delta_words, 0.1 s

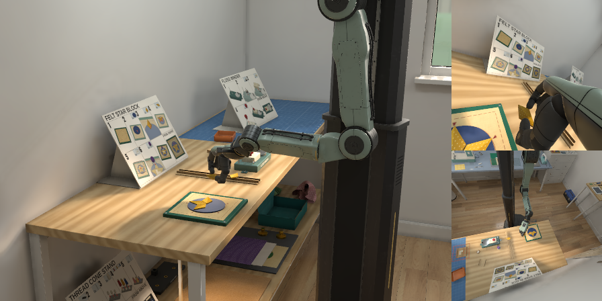R -39 675 1920, -26 95 17, -38 -26 89, 14, tips 22 32 129, 24 77 131, 8 53 80, -14 50 71. Base. Camera 746, 0 29 96, 100 0 0

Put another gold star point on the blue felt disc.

R left 1 down 2 near 27 tipnear 4 cw 9 tipleft 1 close 3t500501499i501497499m500500500r500500500 B500500500
